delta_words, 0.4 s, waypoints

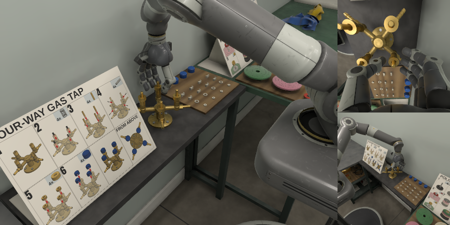R -42 610 959, 0 100 0, -71 0 70, 39, tips 0 -32 176, 30 30 178, 0 30 178, -30 30 178. Base. Camera 727, 0 61 79, 100 0 0

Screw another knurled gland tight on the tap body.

R left 1 ccw 35 open 1t500500500i500500500m500500500r500500499 B500500500
